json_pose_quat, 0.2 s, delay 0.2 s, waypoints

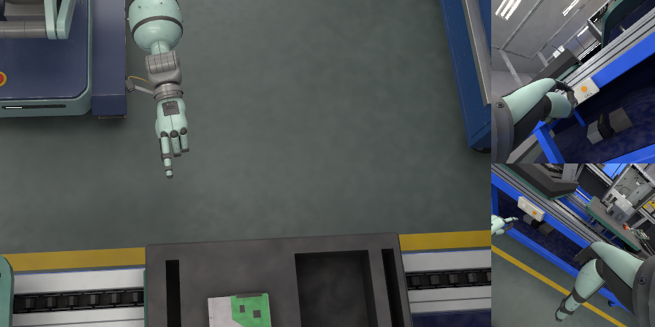R 448 64 773, 0 0 -100, 100 0 0, 96, tips 15 -12 123, 21 106 124, 4 106 125, -13 107 122. L 644 397 534, 74 11 -67, -66 -9 -74, 0, tips 32 -78 94, 29 -110 121, 5 -40 64, -10 -38 59. Camera 1106 408 1849, -32 11 -94, 7 99 9
{"right": {"position": [0.448, 0.064, 0.773], "rotation": [0.000, -0.707, -0.707, 0.001], "gripper": 0.096, "thumb": [0.015, -0.012, 0.123], "index": [0.021, 0.106, 0.124], "middle": [0.004, 0.106, 0.125], "ring": [-0.013, 0.107, 0.122]}, "left": {"position": [0.644, 0.397, 0.534], "rotation": [0.310, -0.688, 0.601, -0.264], "gripper": 0.000, "thumb": [0.032, -0.078, 0.094], "index": [0.029, -0.110, 0.121], "middle": [0.005, -0.040, 0.064], "ring": [-0.010, -0.038, 0.059]}}

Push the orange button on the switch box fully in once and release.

{"right": {"position": [0.448, 0.065, 0.773]}, "left": {"position": [0.642, 0.397, 0.534], "rotation": [0.307, -0.687, 0.604, -0.262], "thumb": [0.033, -0.078, 0.094], "index": [0.029, -0.109, 0.121], "middle": [0.005, -0.040, 0.065], "ring": [-0.010, -0.037, 0.060]}}
